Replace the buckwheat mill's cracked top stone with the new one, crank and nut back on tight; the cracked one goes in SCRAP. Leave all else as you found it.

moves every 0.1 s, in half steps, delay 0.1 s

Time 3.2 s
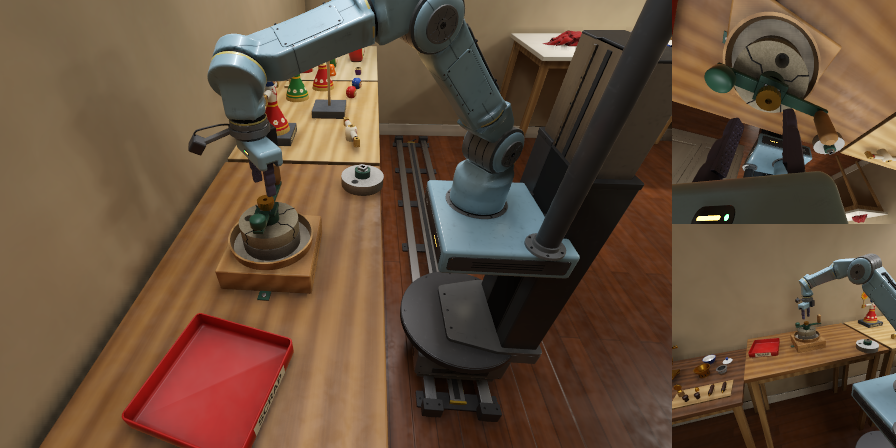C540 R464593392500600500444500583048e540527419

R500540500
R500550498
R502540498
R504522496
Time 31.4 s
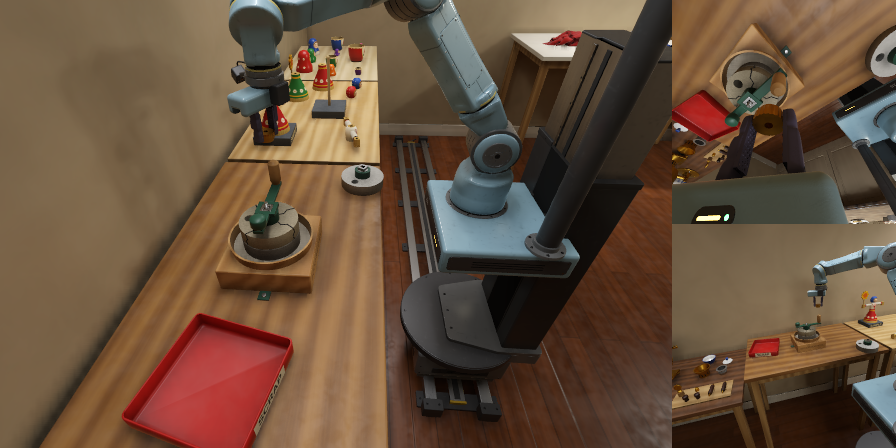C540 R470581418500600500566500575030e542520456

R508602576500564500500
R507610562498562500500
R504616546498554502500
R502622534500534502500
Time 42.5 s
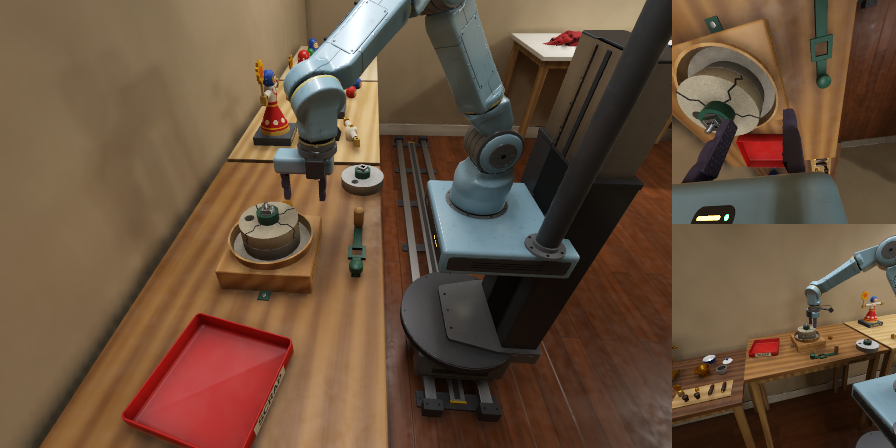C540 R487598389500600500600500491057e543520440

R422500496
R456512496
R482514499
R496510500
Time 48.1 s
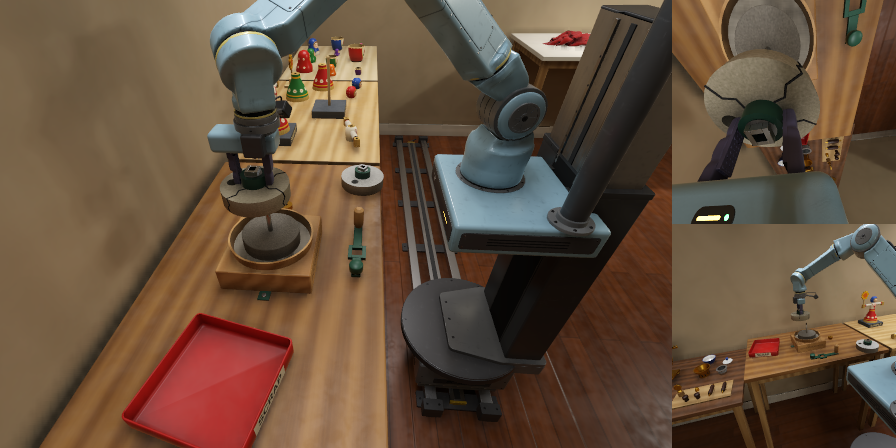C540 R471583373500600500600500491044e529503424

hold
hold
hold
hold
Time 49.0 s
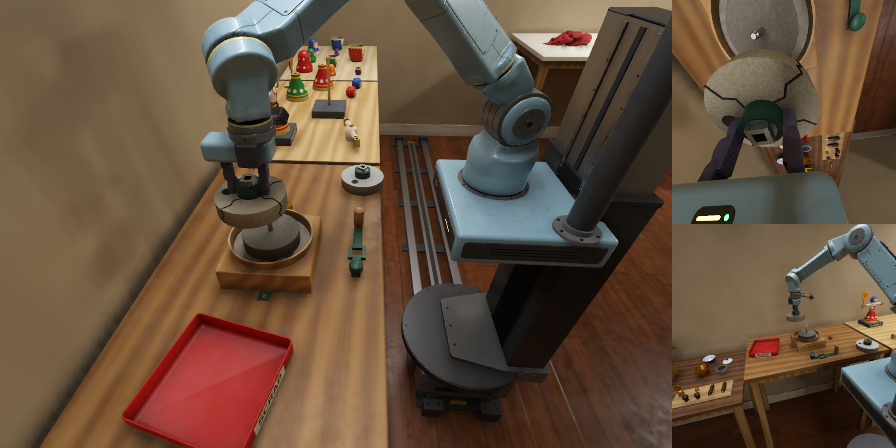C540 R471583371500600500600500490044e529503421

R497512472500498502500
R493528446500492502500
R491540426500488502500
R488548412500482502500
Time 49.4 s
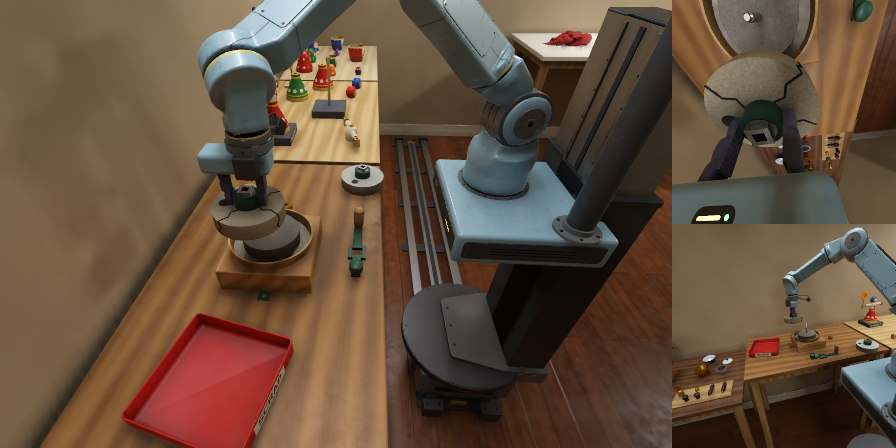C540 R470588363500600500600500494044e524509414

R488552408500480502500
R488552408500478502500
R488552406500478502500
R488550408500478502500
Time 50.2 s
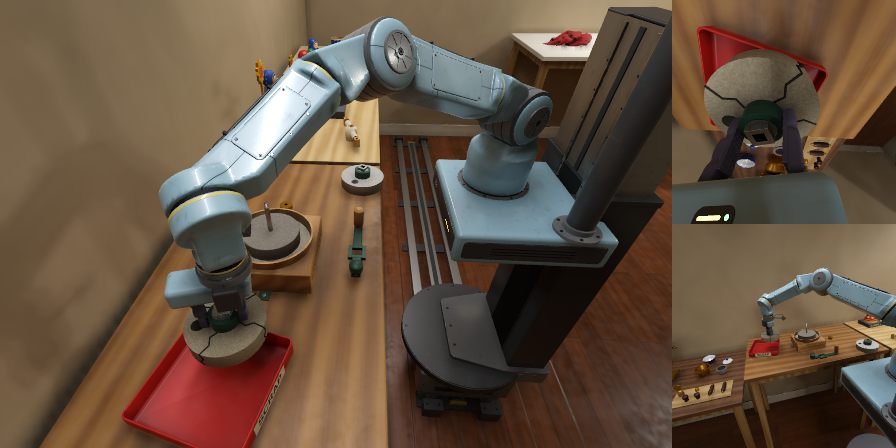C540 R464614325500600501597500523044e516544382

R497520478
R496504494
R498500498
hold
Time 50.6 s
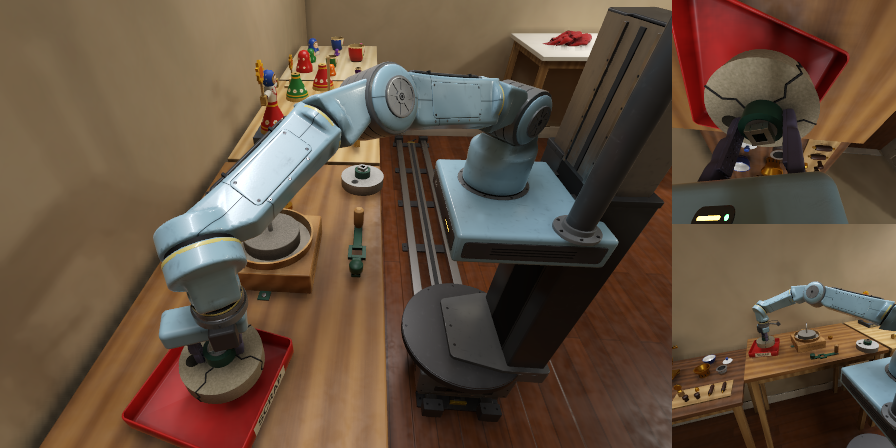C540 R463619320500600500597500525044e517550379

hold
hold
R504508508
R507524512
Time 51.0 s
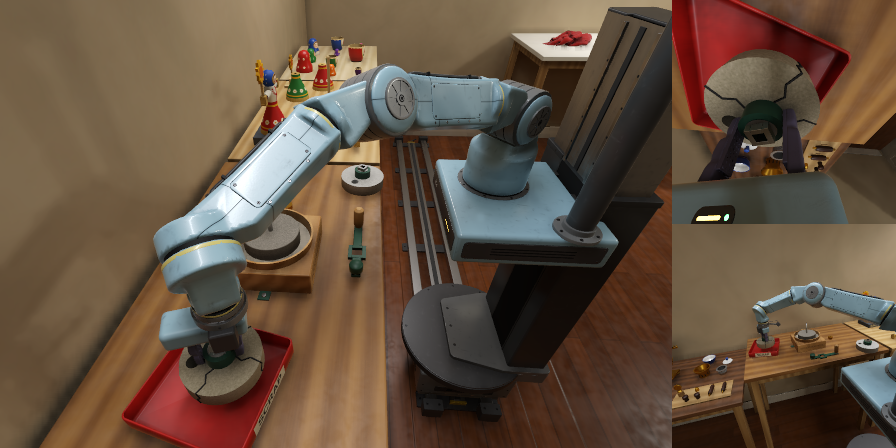C540 R464621320500600500597500525044e516549380

R504538510
R502542502
R502536500
R500520500
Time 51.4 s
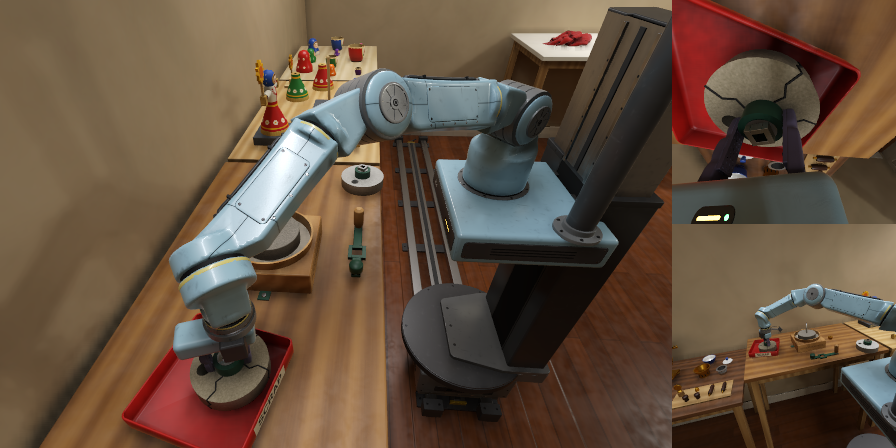C540 R464630321500600500597500525044e515553380

R500508500
R500506500
hold
hold
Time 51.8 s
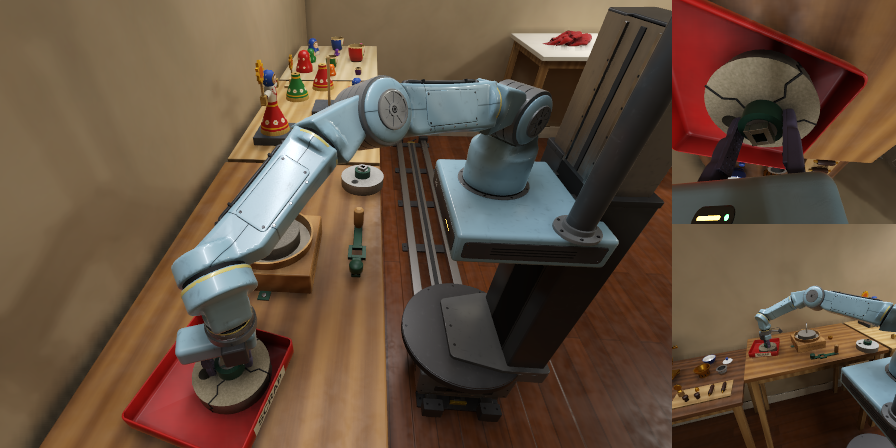C540 R464631322500600501597500525044e515554380

R500494500500500502500
hold
hold
hold
R500494500
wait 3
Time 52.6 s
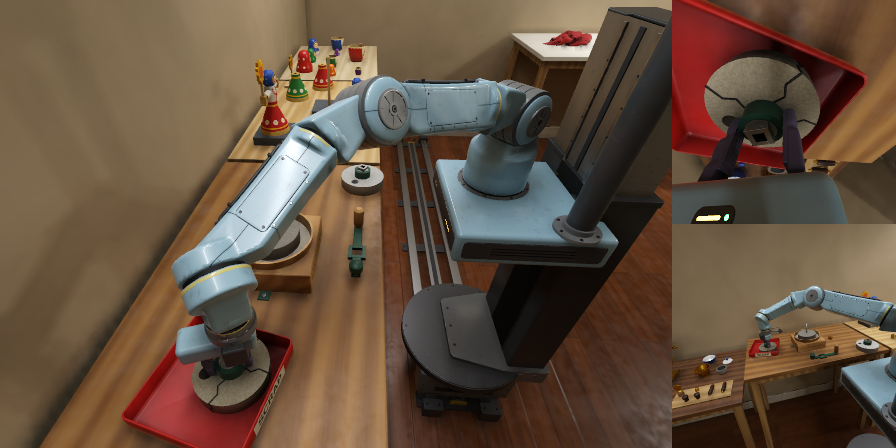C540 R464631322500600501597500525044e515554380

R500500500500500500510
R500500500500500500509
hold
hold
hold
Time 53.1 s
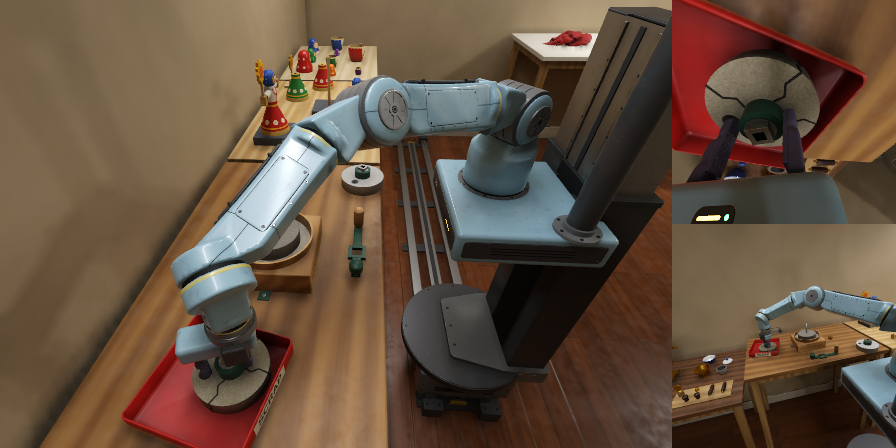C540 R464631322500600501597499524053e515554380

R504500502
R506492504498500500500
R506462508
R507436518
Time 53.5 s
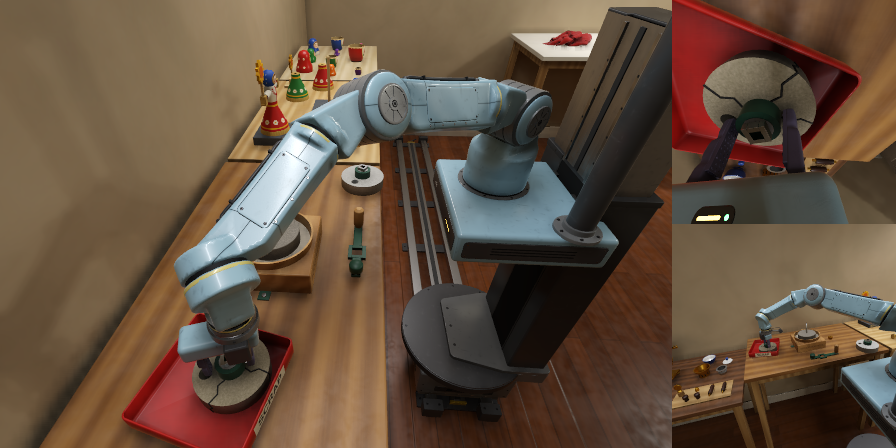C540 R465628322500600500597500525053e515550382

R518434543500502500500
R529446567500504500500
R536458586500508500500
R542474594500512500500
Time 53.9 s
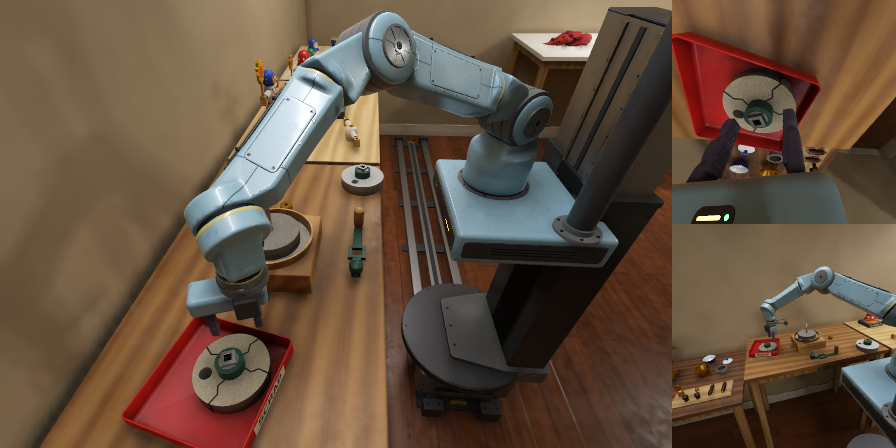C540 R471616335500600500598500521053e517530394

R547486604500516500500
R549494610500522498500
R549500616500526498503
R549502616500526500500
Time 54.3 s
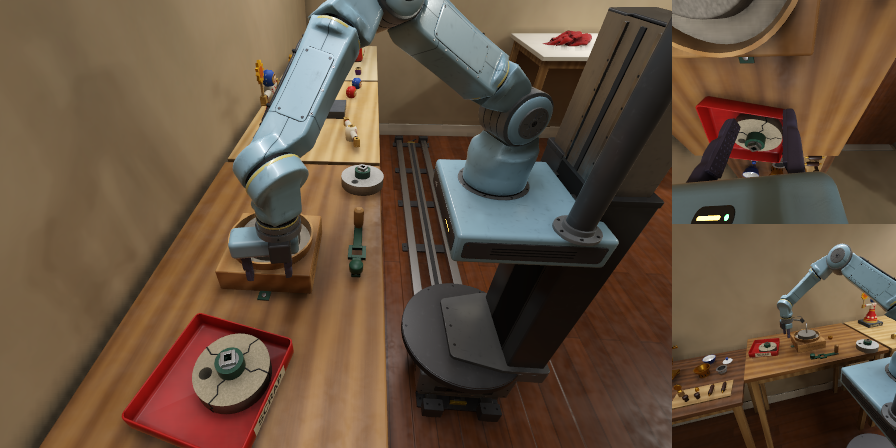C540 R482614359500600499600500505053e522513411

R551502612500524500500
R551504614502526498500
R549504616502526498500
R551504616500526498500
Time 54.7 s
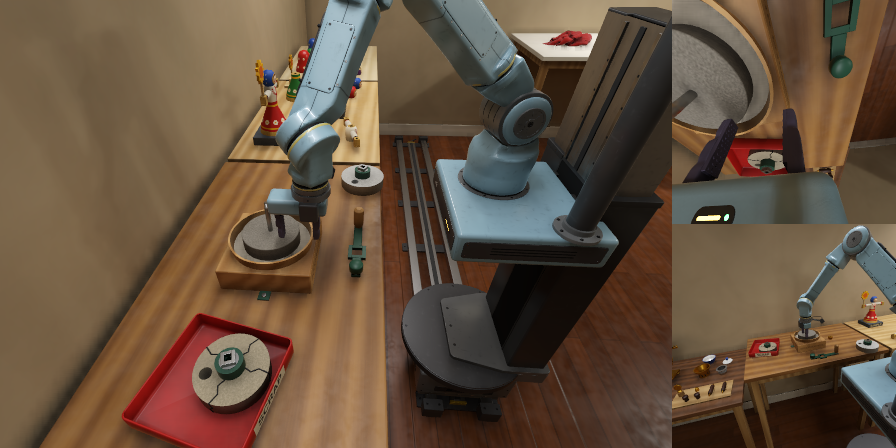C540 R493615384500600500599500486056e530502423

R551502616500526500500
R549504616500526500500
R549504614500526498500
R549504614500526498500
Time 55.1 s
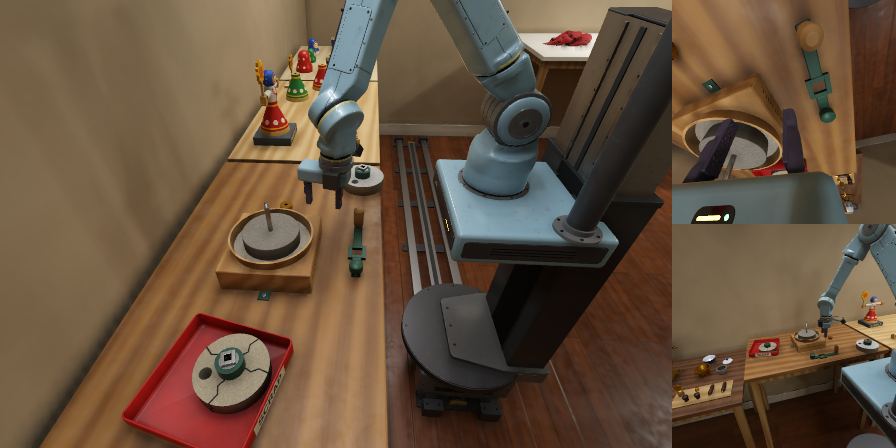C540 R504615409500600500594500466056e538494435

R549502614500524500500
R549502614502524500500
R549504614502524500500
R549504614500520500500
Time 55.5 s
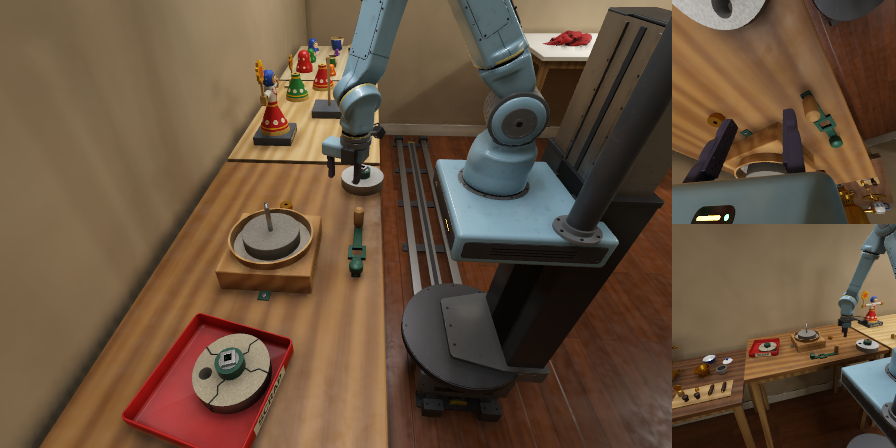C540 R515616434500600500586500449056e546490446

R549504612500516500500
R545510602500510498500
R534516579500504498500
R520518547502502500500
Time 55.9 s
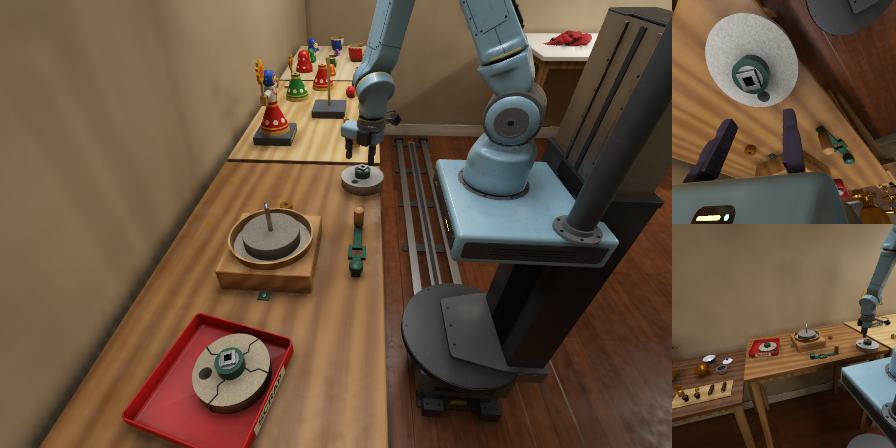C540 R525618456500600499582500442056e551490459

R509514520
R502508504
R500504502
hold
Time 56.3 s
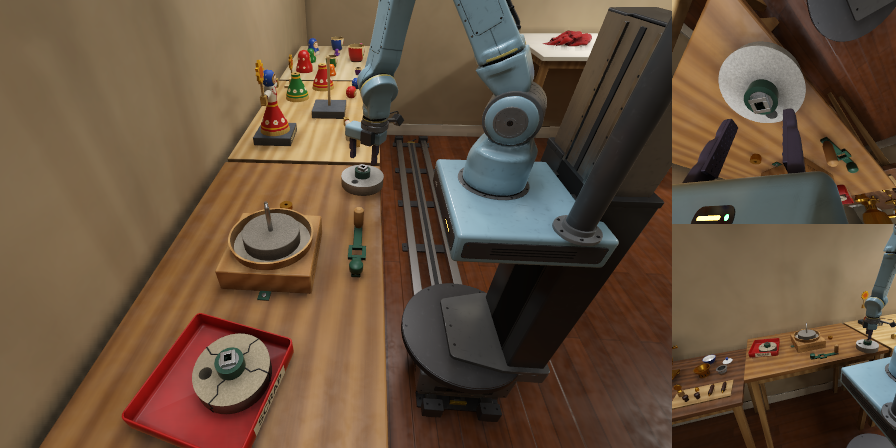C540 R526620458500600500581500442056e549491459

hold
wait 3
R500502500
hold
hold
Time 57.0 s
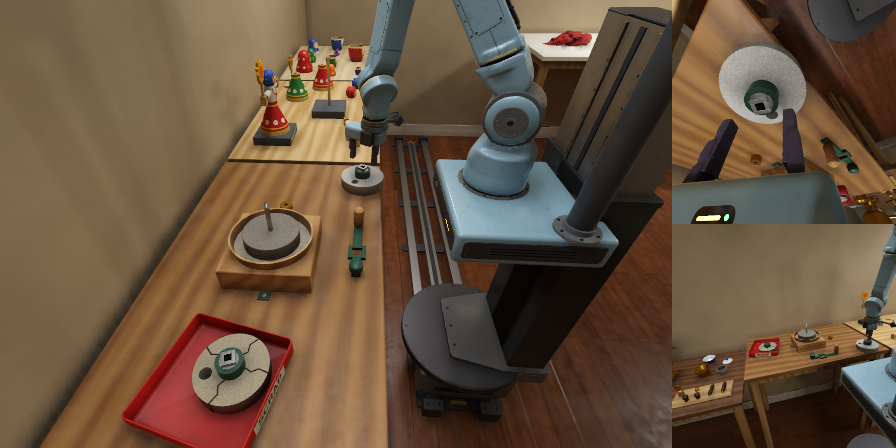C540 R526621458500600500581500442056e549491459

hold
R498514502
R496530506
R496546506
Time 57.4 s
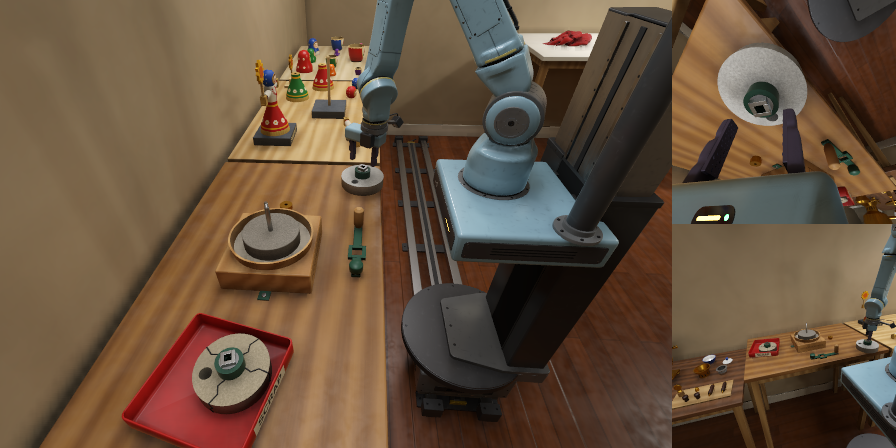C540 R525624459500600500581500442056e545493459

R500550502
R498538502
R496520504500500500500
R496508504
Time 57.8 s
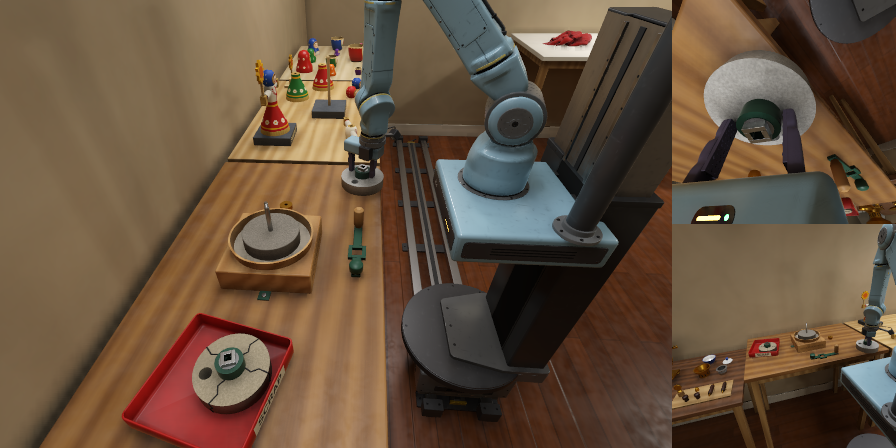C540 R525632460500600500581500442056e535500457

hold
hold
R500498500500500500460
R500500500500500500460
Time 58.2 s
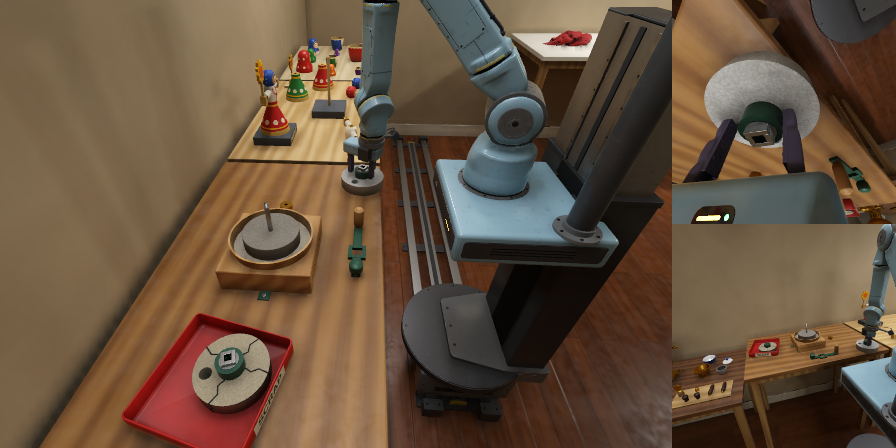C540 R525632460500600500581500442055e535500457

R500500500500500500460
R500500500500500500460
R500500498500500500490
R500500498500500500490
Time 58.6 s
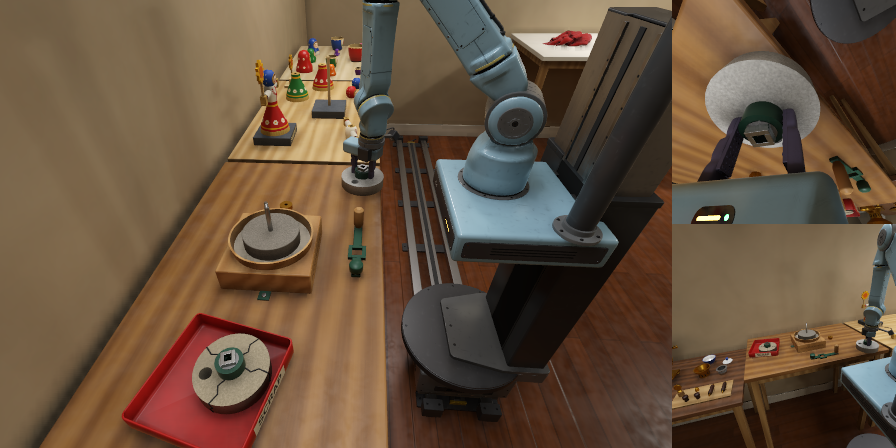C540 R525632460500600500581500442044e535500457

R500500498500500500490
hold
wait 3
R500484500
R498466496
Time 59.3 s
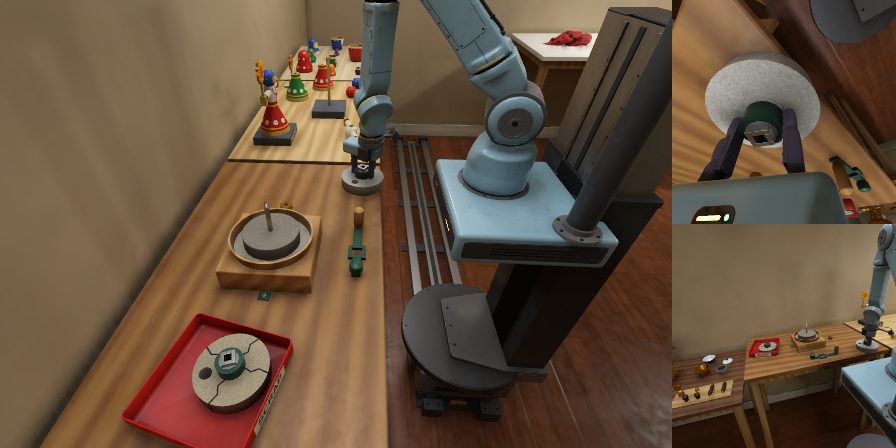C540 R525632460501600500582499442044e536499458

R483440477500498502500
R464422450500494502500
R449422430502488502500
R442434423502484502500
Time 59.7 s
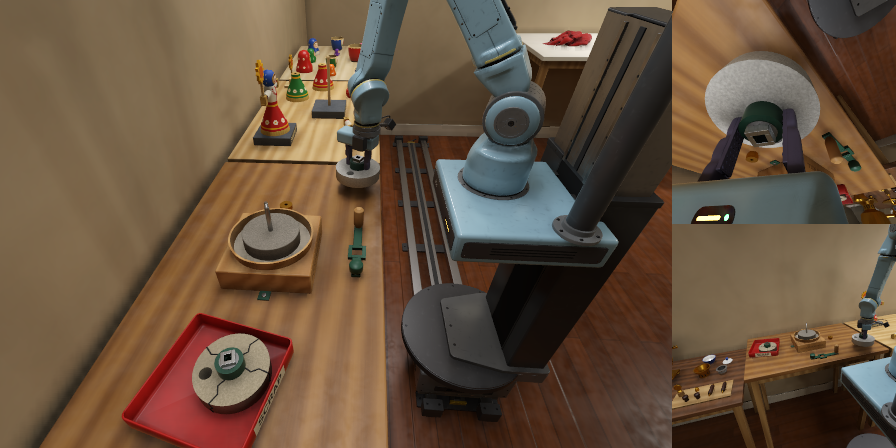C540 R518618451501600500584499446044e548491456

R438442417500480502500
R438442417500478502500
R440440417500478502500
R440442419500478502500
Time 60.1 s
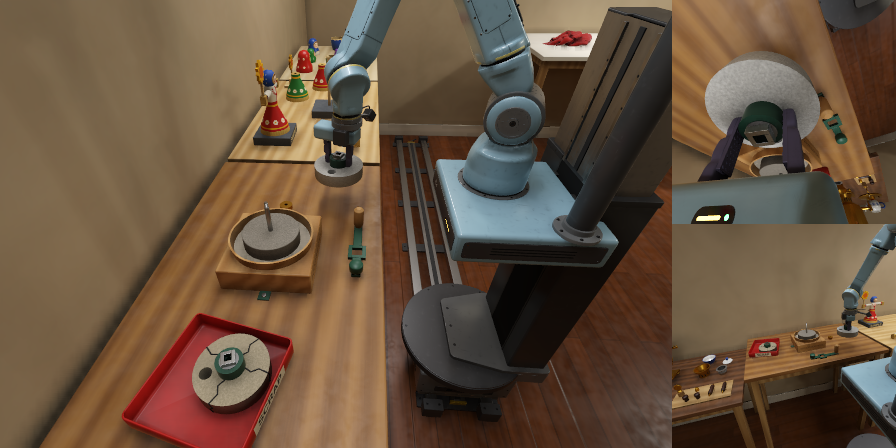C540 R505606432501600500592499460044e549489450

R440444419500478502500
R440444419500478502500e483508481
R440444417500478502500
R440446419500480502500
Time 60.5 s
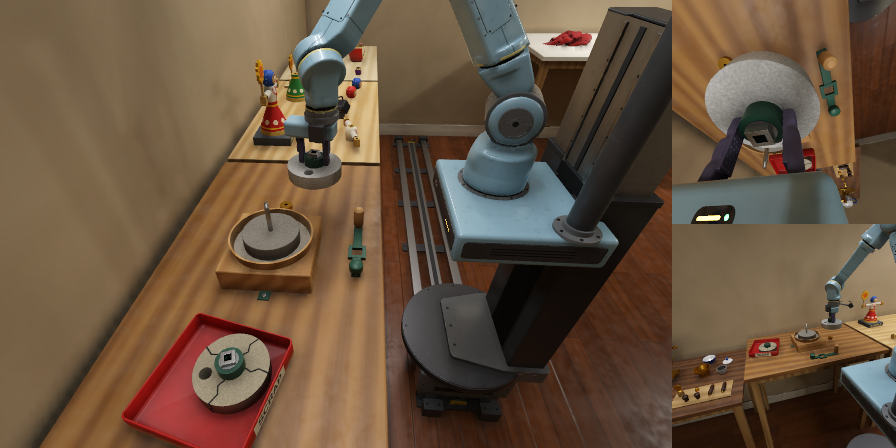C540 R492595415501600500597499476044e545490445

R438450415500480502500
R438458413500480502500
R440472417498486502500
R442486421498492502500
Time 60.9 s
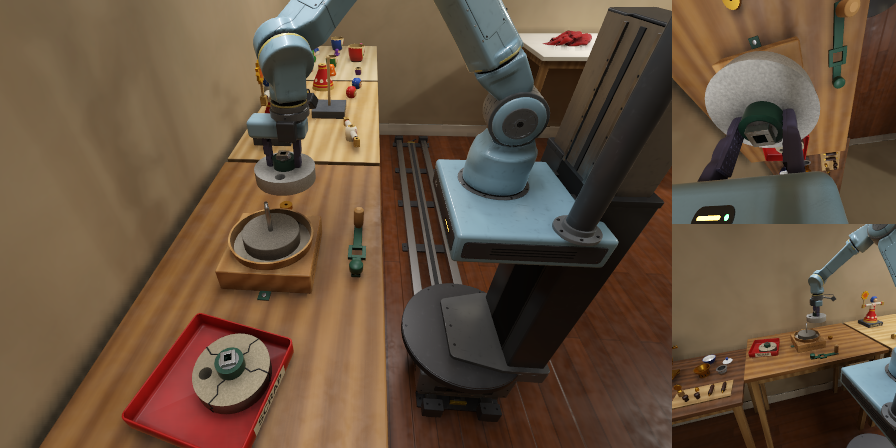C540 R478587396501600500599499490044e536496438

R459504446
R481516473
R494514492
R498506498
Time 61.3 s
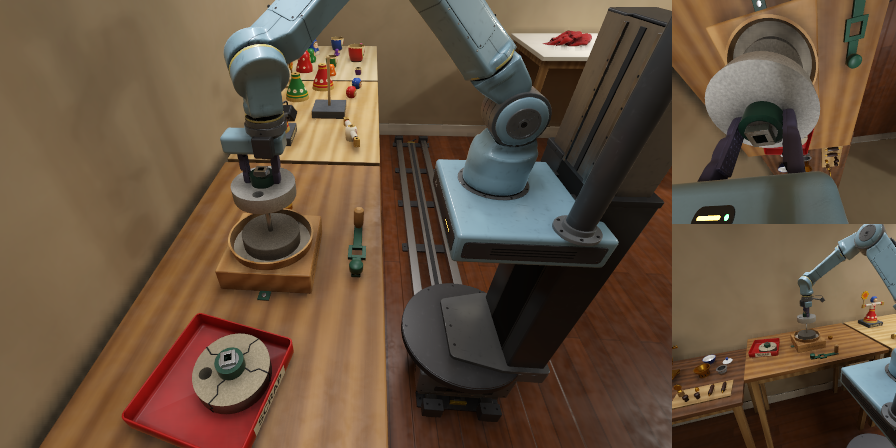C540 R472590388501600500600499491044e529501433

R500500500
hold
R500496502
R500494500500500504500
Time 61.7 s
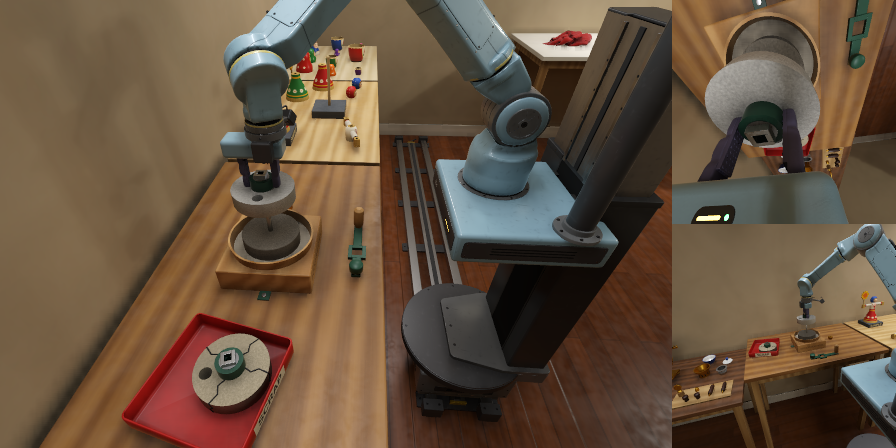C540 R472591388501600500600499491044e529502433

R502494500
hold
hold
hold
R500496500
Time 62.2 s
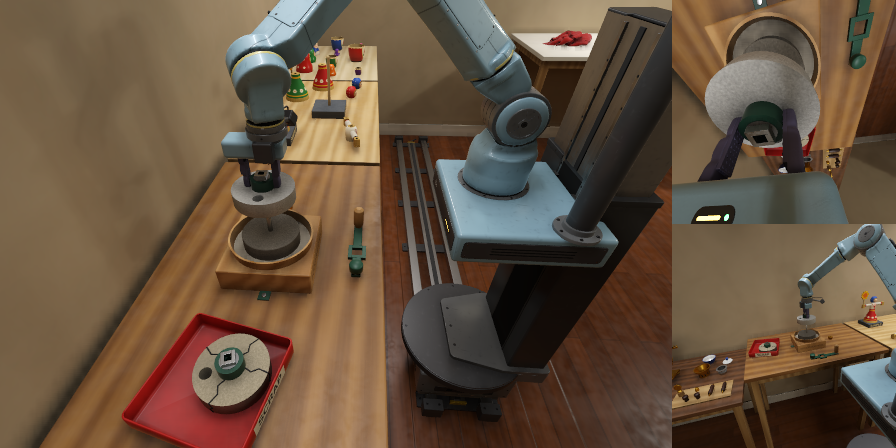C540 R472591388500600500600500491044e529501433

R500500500
R500506502
R500508502
R500510500
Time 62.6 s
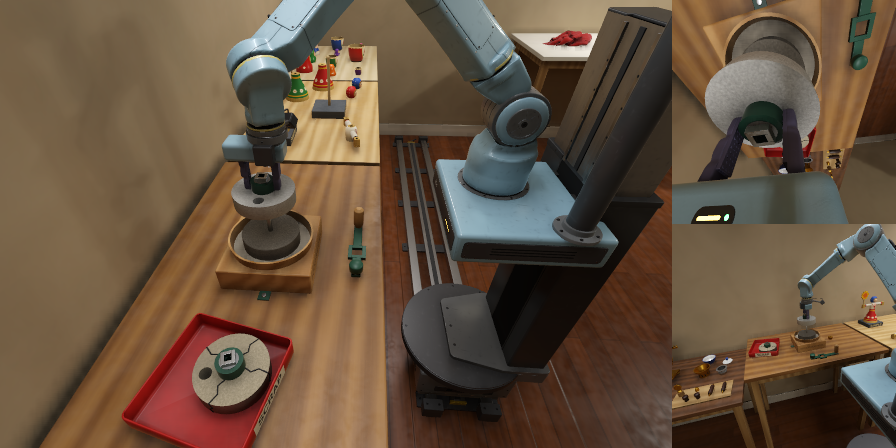C540 R472593388500600500600500491044e529502433

R500512498
hold
hold
hold
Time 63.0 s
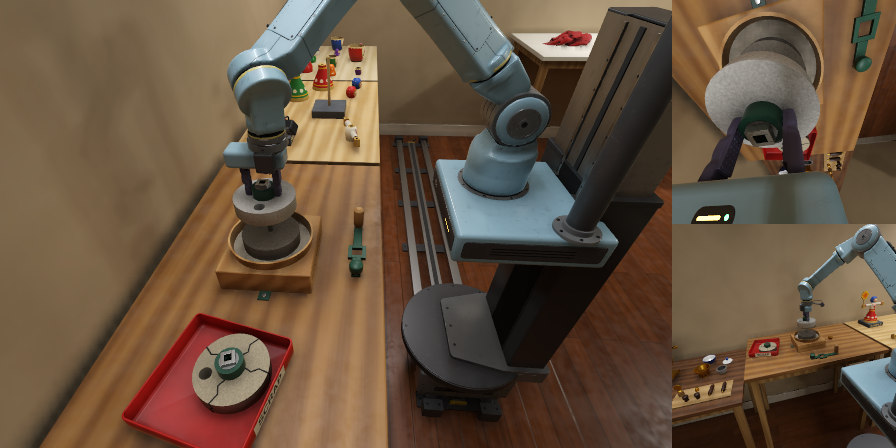C540 R472596388500600500600500491044e527503432

hold
R500512502
R500532502
R500550500
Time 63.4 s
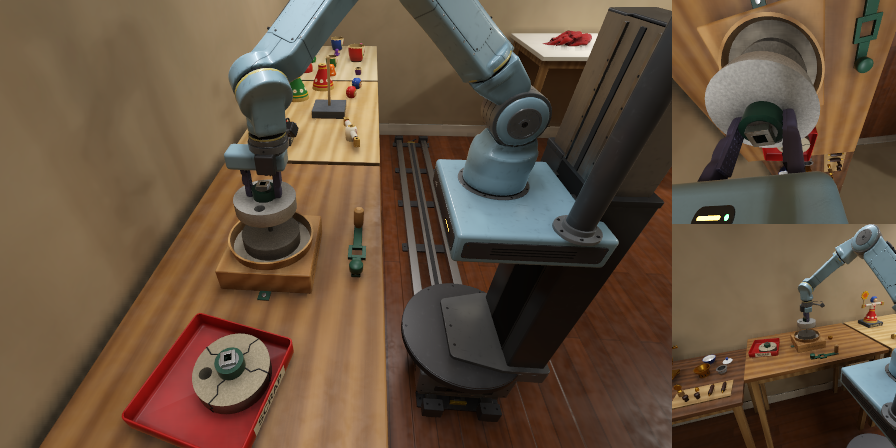C540 R472600388500600500600500491044e526505432

R500554498
R502542500
R502528500
R500514500
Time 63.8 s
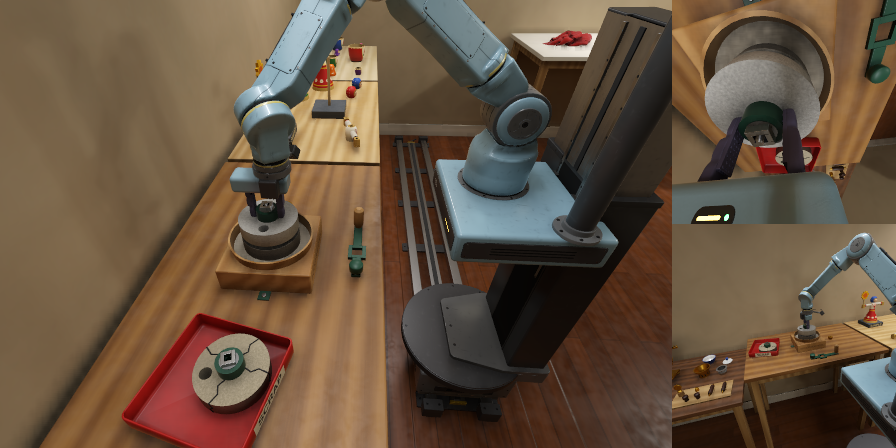C540 R472610388500600500600500491044e522509431

R500506500
hold
hold
R500494500500500502500
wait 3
R500494500
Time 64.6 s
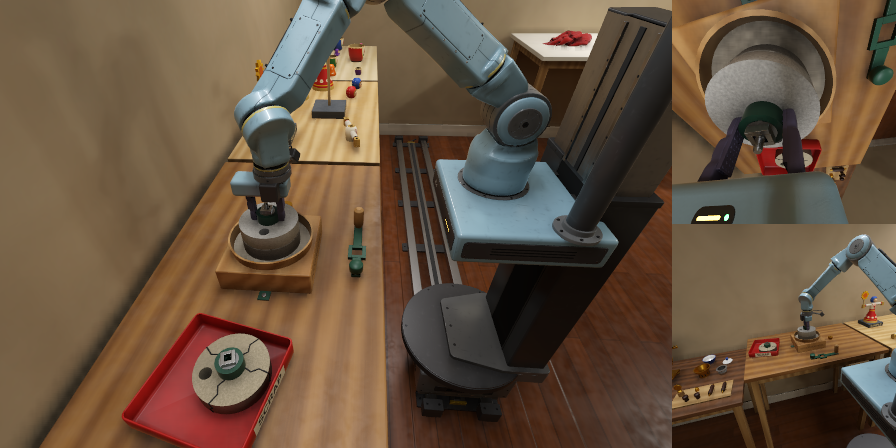C540 R472611388500600500600500491044e521510431

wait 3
R500500500500500500510
R500500500500500500509
hold
hold
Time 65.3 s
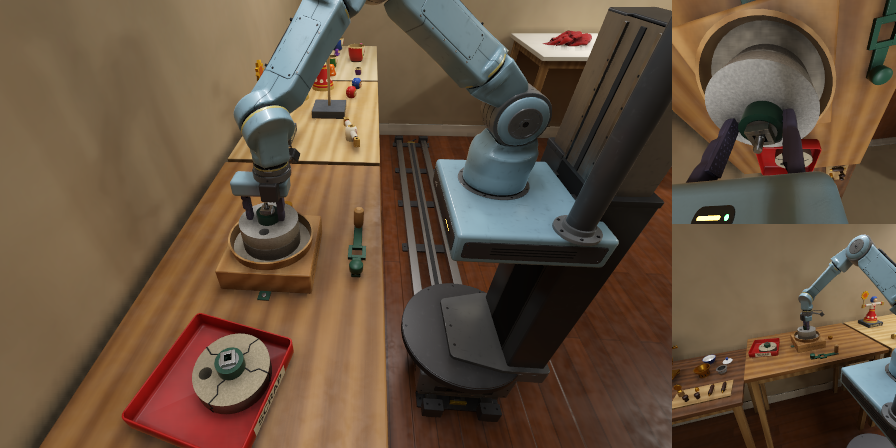C540 R472611388500600500600500491053e521510431

R502500500
R504496500
R508488502
R508460502
R514436501
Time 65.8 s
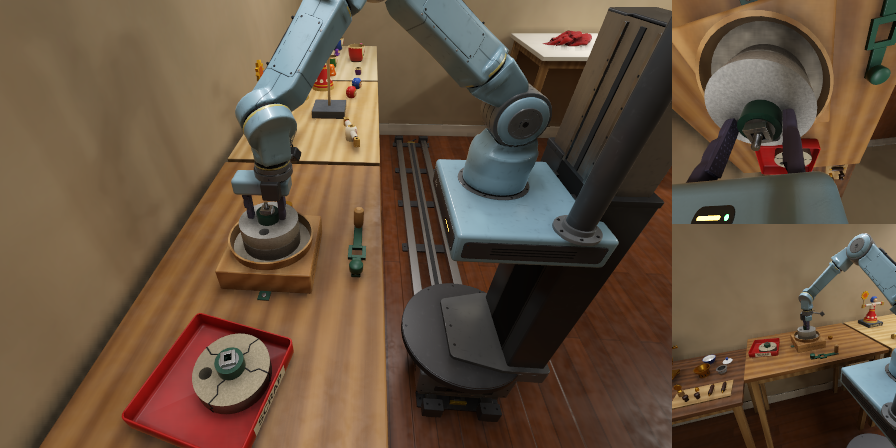C540 R473609388500600500600500491053e523507431

R538428502
R564444505
R590484506
R602528507
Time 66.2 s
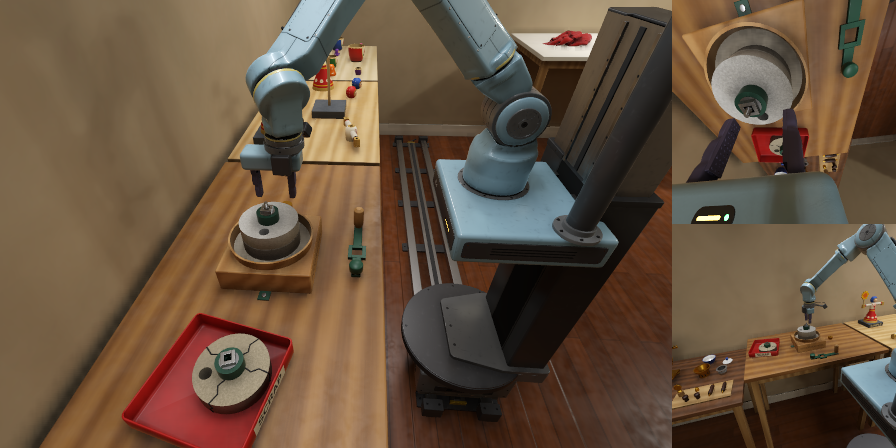C540 R484596389500600500600500491053e535496433

R602556507
R598568507500502500500
R590578506
R580584506
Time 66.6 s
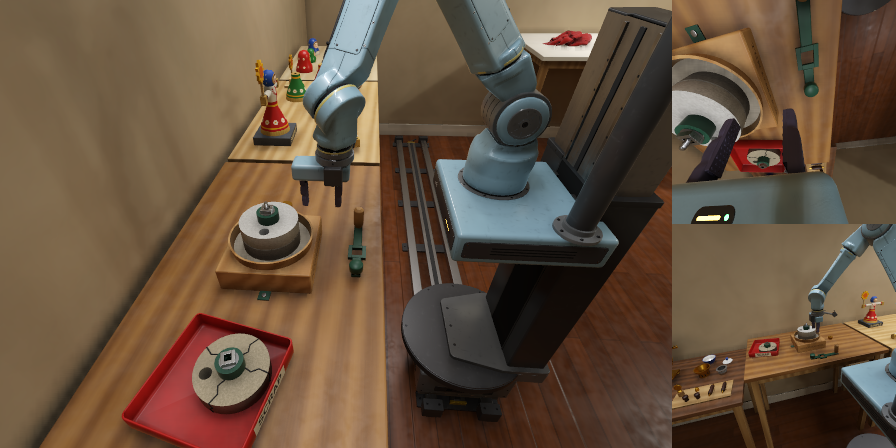C540 R506608390500600500600500490053e539494428

R562588503
R544582502
R524556501
R510532502
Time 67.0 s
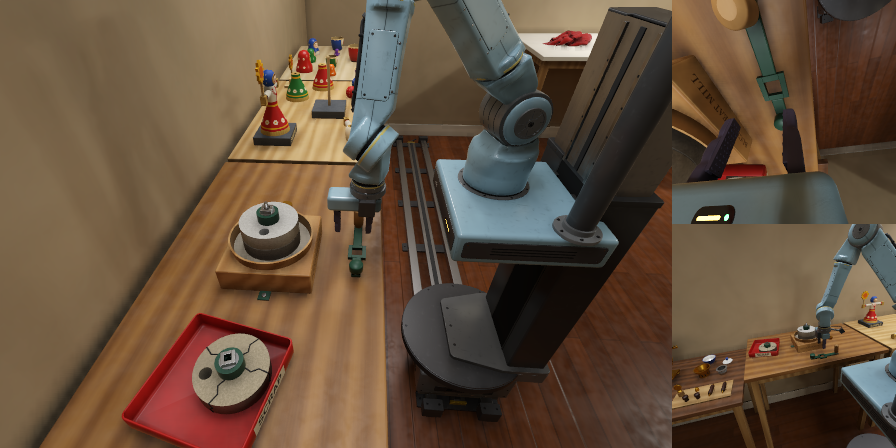C540 R518626391500600500600500490053e534500416

R500514500
R498506500
hold
hold
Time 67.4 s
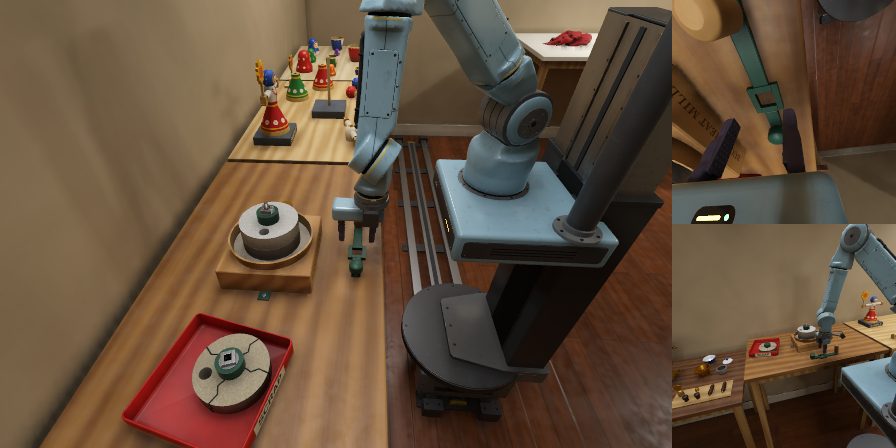C540 R518629391500600500599500490053e533501414

hold
R500514500
R498530500
R498540498
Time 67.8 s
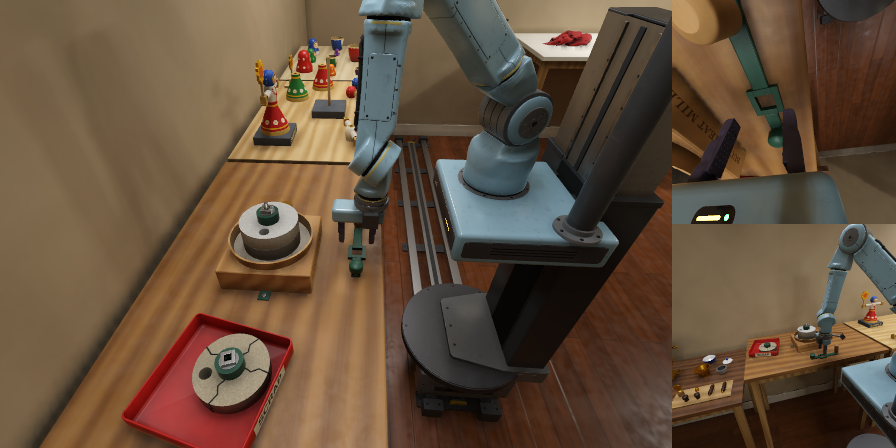C540 R518632391500600500599500490053e531503411

R498544500
R496532500
R494518500
R496508500
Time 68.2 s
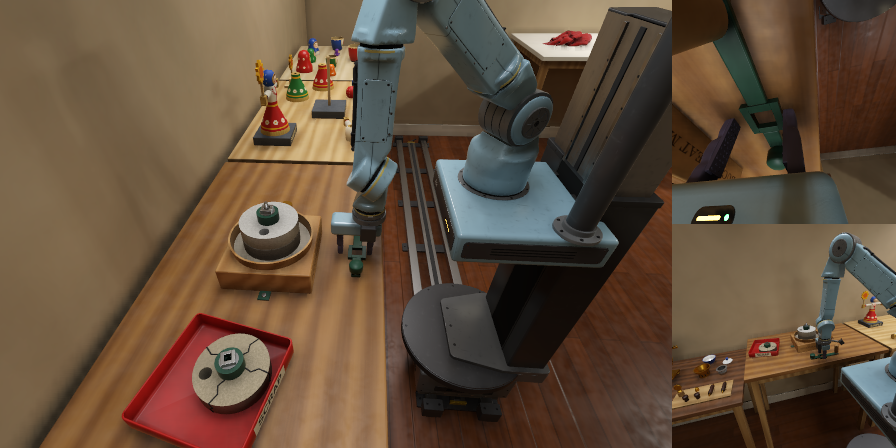C540 R517640391500600500599500490053e528508404

hold
R500500500
R500500500500500500460
R500500500500500500460
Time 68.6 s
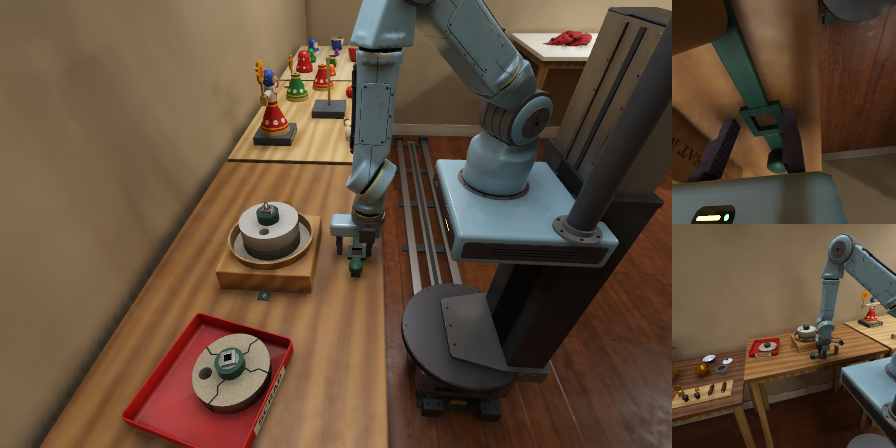C540 R517640391500600500599500490052e528509404

R500500500500500500460
R500500500500500500460
R500500500500500500490
R500500500500500500490
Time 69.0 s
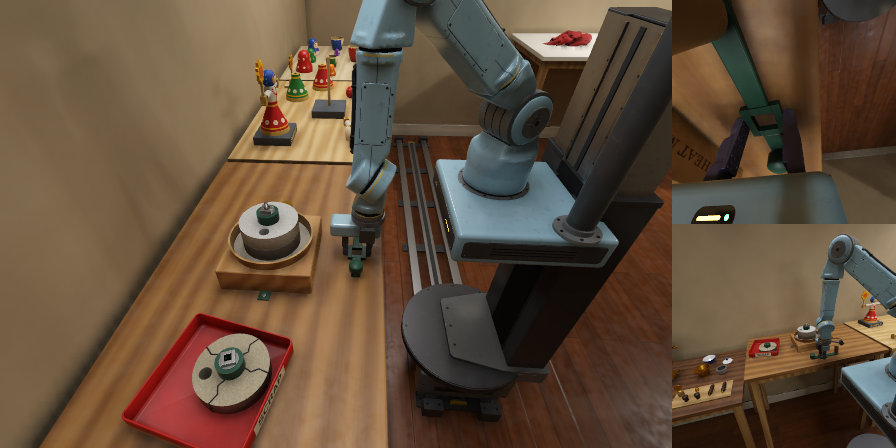C540 R517640391500600500599500490039e528509404

R500500500500500500490
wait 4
R500484500
R500464500
R496430500
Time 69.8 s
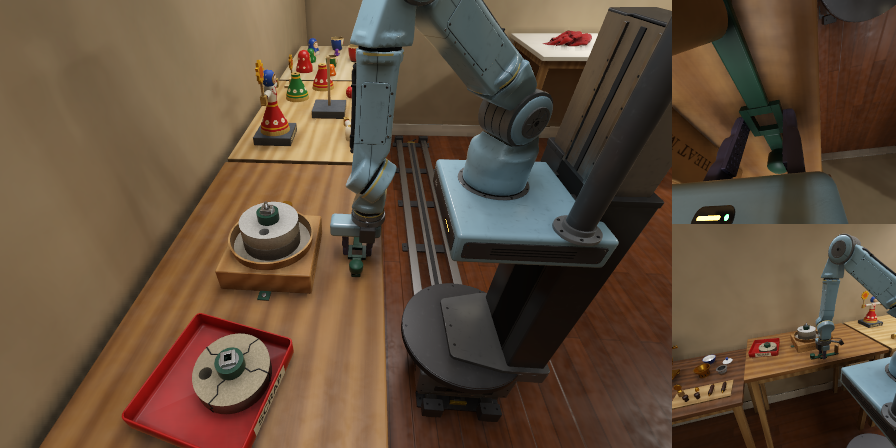C540 R517638391500600500599500490039e529506408

R488402499
R464392500
R438396497
R416408494
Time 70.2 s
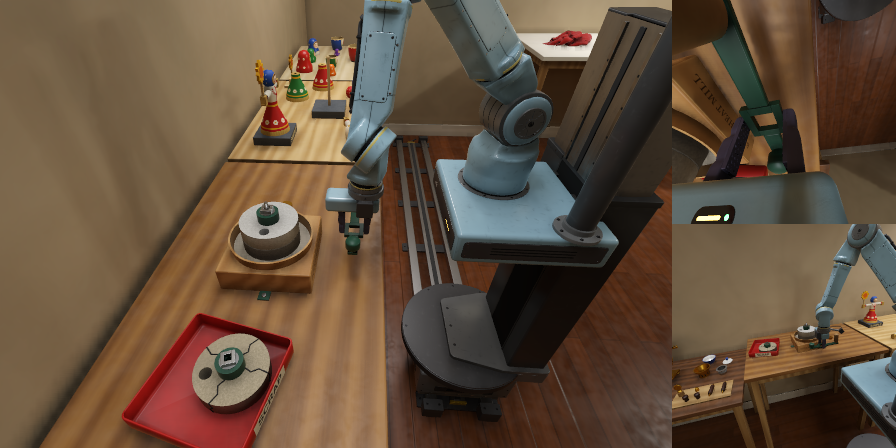C540 R512617391500600500600500490039e537495427

R403422490
R391432489
R389442491
R398458493
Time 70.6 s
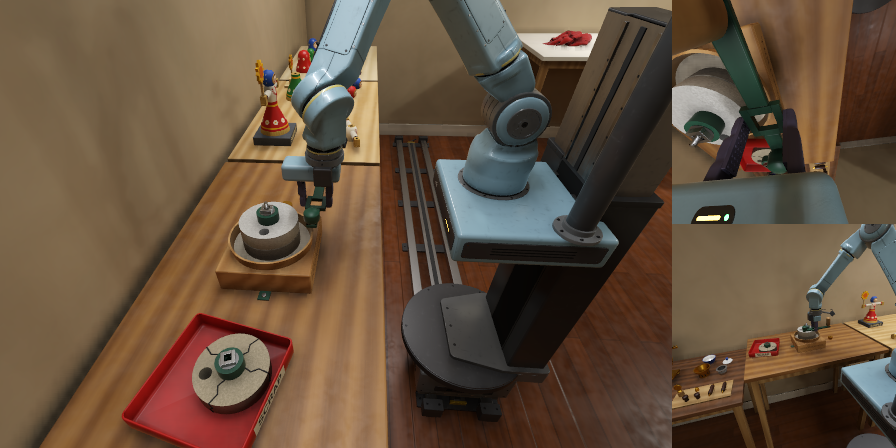C540 R490601389501600500600499490039e534497433

R406470494500498502500
R434490495
R464506496
R486510499
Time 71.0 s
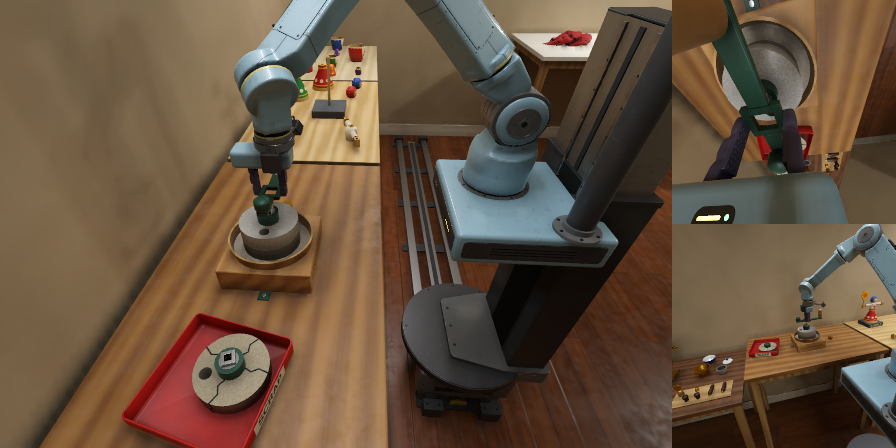C540 R473597388500600500600500491039e527504432

R494508500
R500506500
hold
hold
